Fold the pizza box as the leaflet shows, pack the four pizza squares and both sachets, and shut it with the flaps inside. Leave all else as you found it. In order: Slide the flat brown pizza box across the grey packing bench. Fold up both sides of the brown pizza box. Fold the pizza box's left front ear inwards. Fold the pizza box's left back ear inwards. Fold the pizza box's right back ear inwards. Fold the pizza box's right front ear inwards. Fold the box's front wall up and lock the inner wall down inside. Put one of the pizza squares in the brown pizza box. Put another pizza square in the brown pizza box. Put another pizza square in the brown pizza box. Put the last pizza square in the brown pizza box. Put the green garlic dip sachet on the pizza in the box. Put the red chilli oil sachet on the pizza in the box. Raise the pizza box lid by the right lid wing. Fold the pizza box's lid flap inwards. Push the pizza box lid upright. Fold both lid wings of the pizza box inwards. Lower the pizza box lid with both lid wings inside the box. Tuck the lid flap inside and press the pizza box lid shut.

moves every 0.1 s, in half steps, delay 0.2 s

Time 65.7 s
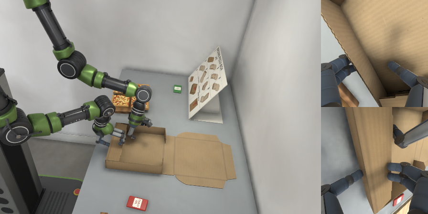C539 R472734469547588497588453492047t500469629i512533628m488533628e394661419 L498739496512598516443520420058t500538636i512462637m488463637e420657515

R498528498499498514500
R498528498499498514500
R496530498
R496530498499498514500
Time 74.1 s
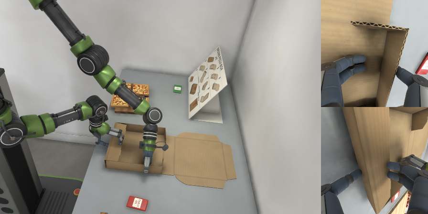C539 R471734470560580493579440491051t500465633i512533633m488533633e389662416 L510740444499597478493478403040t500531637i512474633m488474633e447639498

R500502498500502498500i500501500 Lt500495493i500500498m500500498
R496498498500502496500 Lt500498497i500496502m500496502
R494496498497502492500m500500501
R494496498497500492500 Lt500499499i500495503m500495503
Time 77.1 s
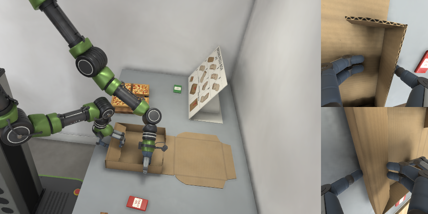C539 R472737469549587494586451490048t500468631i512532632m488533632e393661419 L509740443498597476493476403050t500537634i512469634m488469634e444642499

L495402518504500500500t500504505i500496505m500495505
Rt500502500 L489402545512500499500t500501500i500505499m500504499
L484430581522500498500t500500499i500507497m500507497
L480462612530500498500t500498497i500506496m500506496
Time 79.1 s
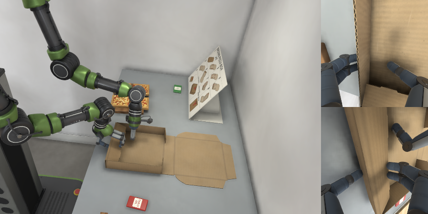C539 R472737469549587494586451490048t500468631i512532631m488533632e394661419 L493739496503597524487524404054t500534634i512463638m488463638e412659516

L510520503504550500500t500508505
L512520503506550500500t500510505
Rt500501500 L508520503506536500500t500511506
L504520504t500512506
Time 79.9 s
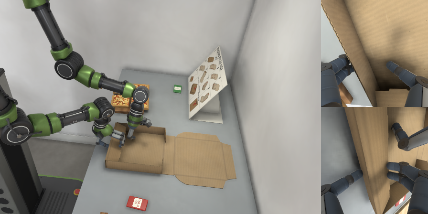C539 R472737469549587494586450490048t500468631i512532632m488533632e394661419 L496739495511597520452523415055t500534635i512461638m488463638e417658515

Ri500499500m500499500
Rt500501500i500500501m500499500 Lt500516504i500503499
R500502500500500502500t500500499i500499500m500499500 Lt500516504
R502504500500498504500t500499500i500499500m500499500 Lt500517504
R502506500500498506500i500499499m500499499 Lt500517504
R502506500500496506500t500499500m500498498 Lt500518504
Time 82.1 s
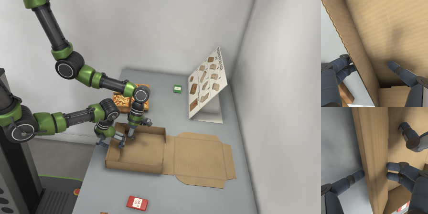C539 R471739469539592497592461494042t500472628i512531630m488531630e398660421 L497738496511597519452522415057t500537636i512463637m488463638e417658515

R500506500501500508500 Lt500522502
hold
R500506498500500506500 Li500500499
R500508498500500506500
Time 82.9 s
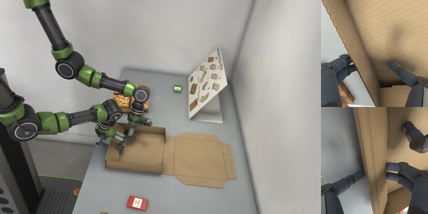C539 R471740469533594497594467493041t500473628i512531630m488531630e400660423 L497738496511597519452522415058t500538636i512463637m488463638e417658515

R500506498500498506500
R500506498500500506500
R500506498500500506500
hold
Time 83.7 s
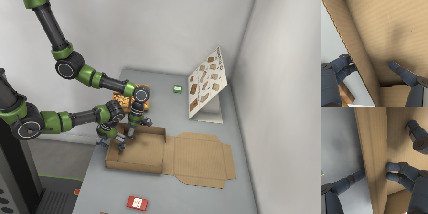C539 R470741469528596498596472494041t500473628i512531630m488531630e403659424 L497738496511597519452522415058t500538636i512463638m488463638e417658515

R498506498500500504500 Lt500521502
R498506498500500504500
R498506498500500506500
hold
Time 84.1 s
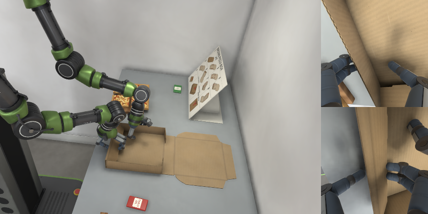C539 R470741469527596498596473493041t500473628i512531630m488530630e403659424 L497738496511597519452522415058t500538636i512463638m488463638e417658515

R500506498500500506500
R498506498500500506500
R498506498500500506500
R498506498500500506500
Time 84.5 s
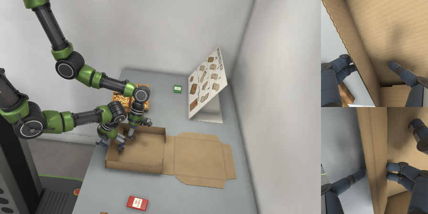C539 R470741470524597498597476493041t500473628i512530630m488530630e404658425 L497738496511597519452522415058t500538636i512463638m488463638e417658515

R498506498500500506500
R498508498501500508500
hold
R498506498501500508500
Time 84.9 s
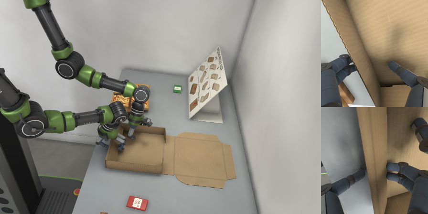C539 R469742470522598498597478493041t500473628i512530630m488530630e406658425 L497738496511597519452522415058t500538636i512463638m488463638e417658515

R496506498501500508500
R496506498501500508500
R496508498501500508500
R496508498501500508500
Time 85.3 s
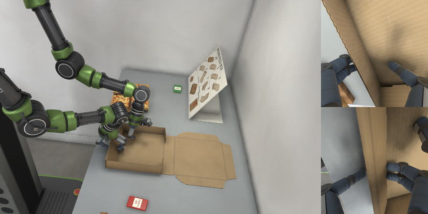C539 R469742470518598498598482493040t500473628i512530630m488530630e407657426 L497738496511597519452522415058t500538636i512463638m488463638e417658515

R496508498501500508500 Lt500520503
R496508498501500510500
hold
R500506498
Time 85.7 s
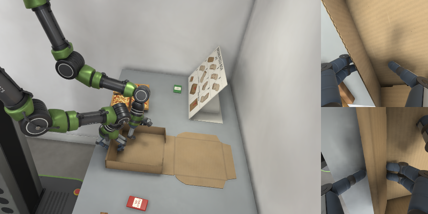C539 R469743470514599499599486493039t500474627i512530630m488530630e409657427 L497738496511597519452522415058t500538636i512463638m488463638e417658515

R502506498
hold
R504506498
R506506498
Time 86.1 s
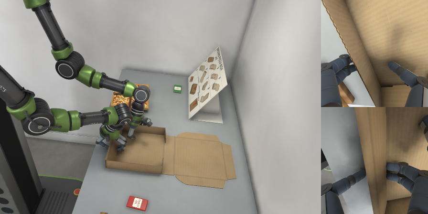C539 R468743470511599499599489493039t500474627i512530630m488530630e410656427 L497738496511597519452522415058t500538636i512463638m488463638e417658515

Rt500501501i500497500m500497500
hold
hold
Rt500501500i500497500m500497500
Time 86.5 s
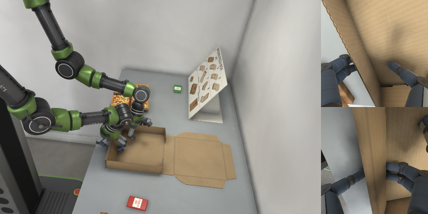C539 R469743470511599499599489493038t500474627i512529630m488529630e411656428 L497738496511597519452522415058t500538636i512463638m488463638e417658515

hold
hold
hold
R502504498t500501501i500497500m500497500
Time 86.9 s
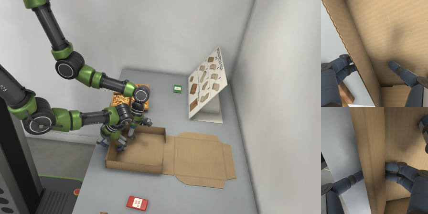C539 R469743470511599499599489493036t500475627i512528630m488528630e411656428 L497738496511597519452522415058t500538636i512463638m488463638e417658515

Rt500502501
Rt500502500i500497500m500497500
Rt500502500i500497500m500497500
Rt500502500i500496500m500496500
Rt500503500
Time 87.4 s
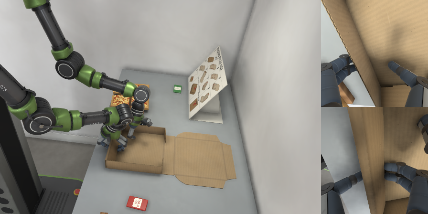C539 R469743470511599499599489493032t500477627i512526630m488526630e411656428 L497738496511597519452522415058t500538636i512463638m488463638e417658515

Rt500503499i500496499m500496499
R500504498t500504499i500495499m500495499
R500504498t500505499i500495499m500495499
Rt500505499i500494499m500495499
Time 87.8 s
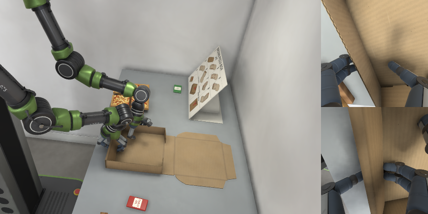C539 R469743470511599499599489493028t500479627i512524630m488524630e411656428 L497738496511597519452522415058t500538636i512463638m488463638e417658515

R500504498500500498500t500505498i500494498m500494498
Rt500506498i500494498m500494498
R502502498500500496500t500506498i500494498m500494498
Rt500506498i500494498m500494498
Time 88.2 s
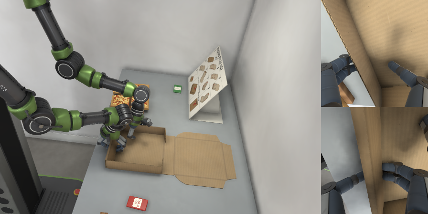C539 R469743470511599499599489493023t500481626i512521630m488521630e411656427 L497738496511597519452522415058t500538636i512463638m488463638e417658515

Rt500507498i500493498m500494498
R504502498m500493498
Rt500508497i500493497m500493497
Rt500509497i500492497m500492497
Rt500510496
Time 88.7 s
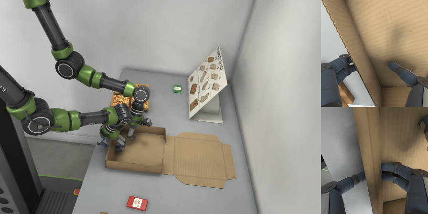C539 R469743470513599499599487493020t500483627i512520630m488520630e410656427 L497738496511597519452522415058t500538636i512463638m488463638e417658515

Ri500491496m500491496
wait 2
R502502498t500511495i500490496m500490496
R502502498502500502500
Rt500512494i500489495m500490495
Rm500489495
R500502498
R500502498500500502500t500508497i500492497m500493497
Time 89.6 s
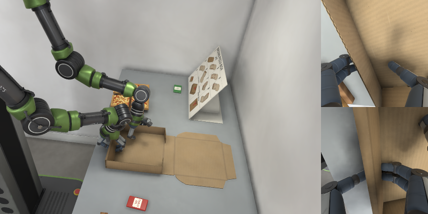C539 R469743470512599499599488493020t500483627i512519630m488519630e410656427 L497738496511597519452522415058t500538636i512463638m488463638e417658515

Rt500503499i500497499m500497499
Rt500500501i500498500m500498500
R502502498t500509496i500491496m500491497
R504504498t500516490i500485493m500485493
R506504498t500519487i500483491m500483491
hold
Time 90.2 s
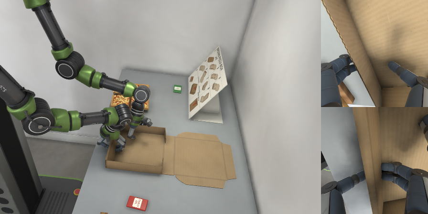C539 R469743470511599499599489493020t500482627i512520630m488520630e411656427 L497738496511597519452522415058t500538636i512463638m488463638e417658515

Rt500518488i500484492m500484492
Ri500485493m500485493
hold
R506500498500500498500
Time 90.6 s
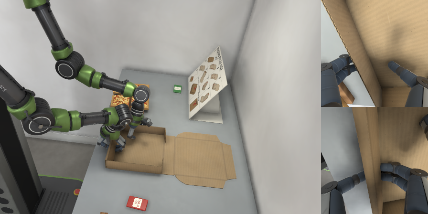C539 R469743470511599499599489493017t500483626i512517629m488517629e411656427 L497738496511597519452522415058t500538636i512463638m488463638e417658515

hold
R506500498500500496500
R504500498500500494500
R504500500499500492500
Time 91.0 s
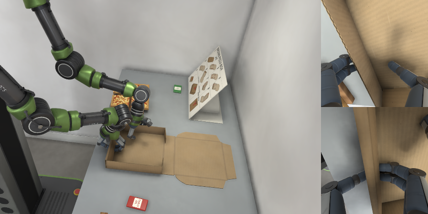C539 R469743469512599499599488493014t500484626i512515629m488515629e410656427 L497738496511597519452522415058t500538636i512463638m488463638e417658515

R504500500499500486500
R504500500499500482500
R504498500499500480500
R502498500500500478500
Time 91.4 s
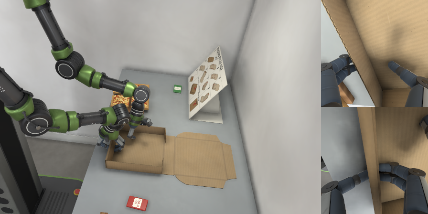C539 R469744469517599498598483493012t500485625i512515629m488515629e407658426 L497738496511597519452522415058t500538636i512463638m488463638e417658515

R504498500500500478500t500514492i500489494m500489494
R504496500500500478500
R504496500498500478500
R504494500498500478500t500514493i500486493m500486493
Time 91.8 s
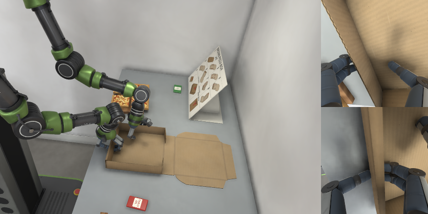C539 R468744469528596498596472493011t500487624i512515629m488515629e401659423 L497738496511597519452522415058t500538636i512463638m488463638e417658515

R504494500498500478500
R502494500498500478500
R504494500498500476500t500514493i500486491m500486491
R504494502500500474500
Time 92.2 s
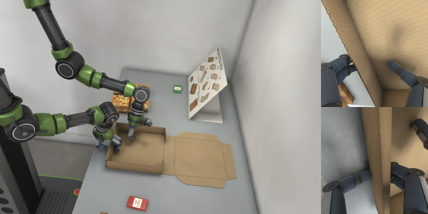C539 R468743469539592497592461494007t500489624i512513630m488513630e396661421 L497738496511597519452522415058t500538636i512463638m488463638e417658515

R504492502500500474500t500513494i500488493m500487493
R504492504500500476500
R504494504499500482500i500486492m500486491
R504496504499500486500t500514493i500485490m500485489
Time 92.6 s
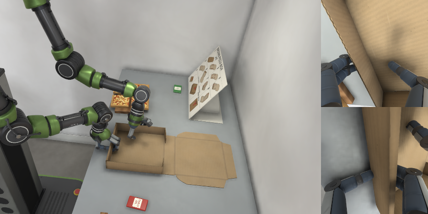C539 R468743469550586496586450494003t500491624i512511630m488511630e391662418 L497738496511597519452522415058t500538636i512463638m488463638e417658515

hold
R506498502
hold
hold
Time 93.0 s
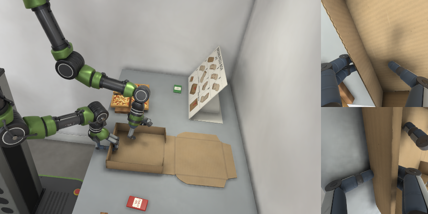C539 R468742469554584496584446495004t500491625i512511631m488511631e390662417 L497738496512597519452522415058t500538636i512463638m488463638e417658515

R506498502502500502500i500484488m500484488 L492528503508492497500
R506500502503500510500 L490528503508486497500
R506500502503500516500 L490526505508480499500
R506498504501500518500 L490520505508476499500
R506498504501498520500 L486498507508468499500t500519503
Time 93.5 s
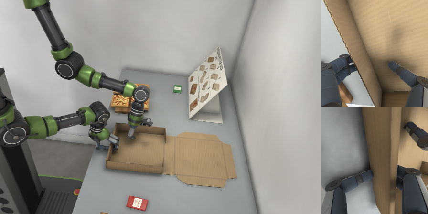C539 R468743469549587496587451494003t500491625i512511631m488511631e392661418 L496738496510597520456522413059t500538636i512463638m488463638e417658515

R506498504501498520500 L483468511508460497500
R504498504503500516500 L475430518504460500500
L468400524498464500500t500508500
R496498500500500504500 L440408524484470501500t500489498
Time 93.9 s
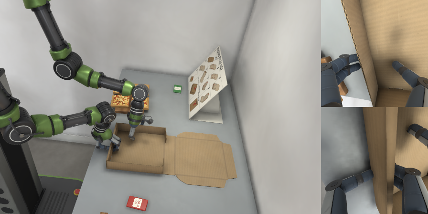C539 R469743469539592498592461495002t500491625i512510630m488511630e396661421 L495735498506597523473524407075t500555639i512463638m488463638e412660516

L405440523470476504500t500484498
Rt500513494 L383472520460480505500t500485498
L381492518456484505500
L409512512464488504500
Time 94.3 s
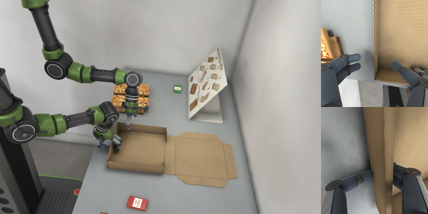C539 R469743469538593498592462494002t500491625i512510630m488511630e397661421 L485723501502599514486514402064t500544638i512463638m488463638e403661519

R500500498 L440526506476492504500
L472526500
hold
hold
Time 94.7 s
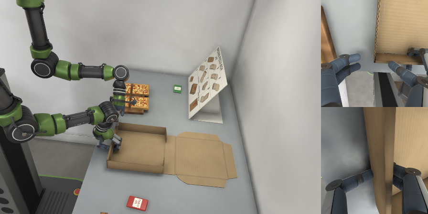C539 R469743469537593498593462494003t500491626i512510630m488511630e397660421 L471726503500600495493495400059t500539637i512463638m488463638e387662520

hold
hold
hold
hold
R496500500
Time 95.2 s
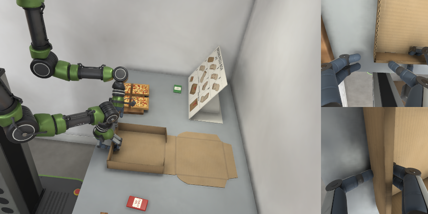C539 R469743469537593498593462494003t500491626i512510630m488511630e397660421 L471726502499600494493494400059t500539637i512463638m488463638e386662520

R494498500
hold
hold
L498498498
R498500498
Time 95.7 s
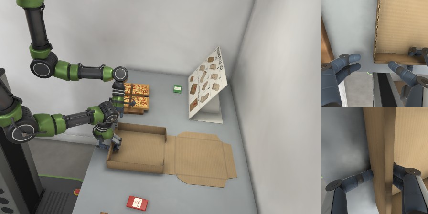C539 R468743470537593498593462494003t500491626i512510630m488511630e397661421 L471726502499600494493494400059t500539637i512463638m488463638e386662520

hold
Rt500512495i500485489
R498500498500500502500t500508498i500488491m500488491 L498502500
R498500500500500506500t500505500i500491492m500490492 L498504500
Rt500503501i500492493m500492493 L498508500
R498500500500500504500t500502501i500493494m500493494 L500510498
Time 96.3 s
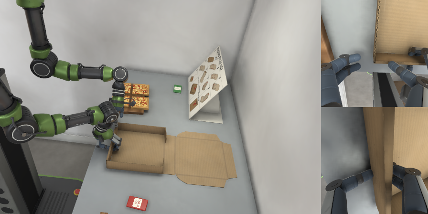C539 R468743469536593498593464494003t500490627i512511630m488511630e397660421 L470727502499600494493494400059t500539637i512463638m488463638e386662520

Rt500501501 L500512498
Ri500493495m500493495 L498516500
Ri500494495 L498520500
Rt500500502m500494495 L498522500
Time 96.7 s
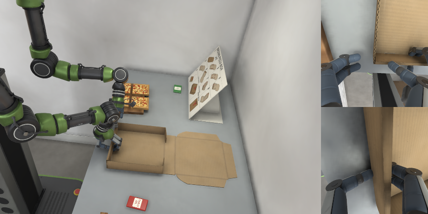C539 R468743469534594498594466494004t500490627i512512630m488512630e398660422 L471728502499600494493494400058t500538636i512463638m488463638e387662520

L498524500
L498526502
L496528502t500502502
L496530502t500502503
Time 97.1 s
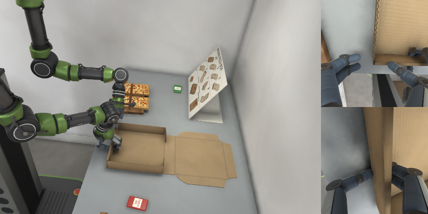C539 R468743469534594498594466494005t500490627i512512631m488512631e398660422 L471728502500600492492492401057t500537635i512463638m488463638e387662520

Rm500494495 L496532502
Ri500494495 L496534502t500502504
R500500500
hold
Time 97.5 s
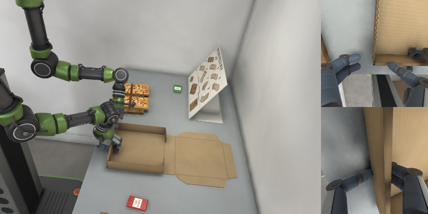C539 R468743469534594498594465494005t500490627i512512631m488512631e398660422 L471729502500600490492490401058t500538634i512463638m488463638e388662520

Lt500503505
hold
Lt500503506
hold
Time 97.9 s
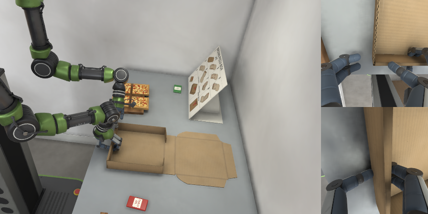C539 R468743470534594498594465494005t500490628i512512630m488512630e399660422 L471729502500599489492489401058t500538635i512463638m488463638e388662520

L497518508
R500500500500500502500 L498492522
R498500500t500500501i500497498m500497498 L498466534
R498500500500500504500t500500501i500500501m500500501 L499440544
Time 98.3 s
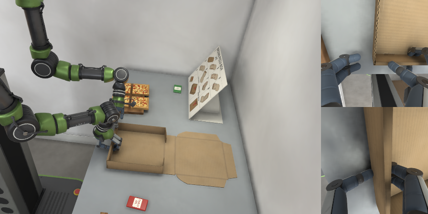C539 R468743469534594498594466494005t500490628i512512630m488512630e398660422 L471728503500599490492490401061t500541638i512463638m488463638e388662520

Rt500498500i500502500m500502500 L501432538t500498500
R496498498500500502500t500497500i500503500m500503500 L496450526t500498497
R496496498500500502500t500499500i500500499m500500499
R498494498t500498500i500501499m500501499 Lt500499497
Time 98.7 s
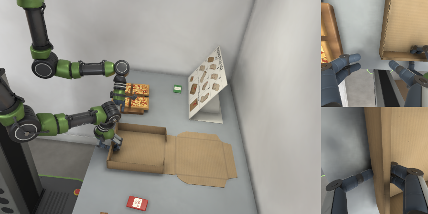C539 R468743470532595498594468494009t500489627i512515631m488515631e399660422 L471719509500600494493494400060t500540639i512463638m488463638e387662520

R500490498500500500500t500491501i500506500m500506500
R502488500500500498500 L500498498
R502486498t500491501i500507500m500507500
R500482500500500496500t500494501
